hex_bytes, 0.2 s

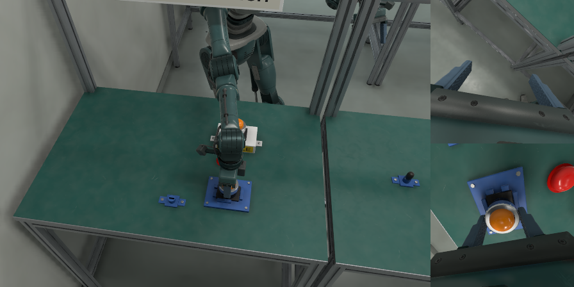R 33 884 557, -1 100 1, 16 -1 99, 59. L 596 794 1143, 18 85 -49, -94 0 -35, 110. Base. Camera 943, -1 78 63, 100 1 0

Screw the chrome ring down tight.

8008018008107F9D46830800800800800800800000800800800
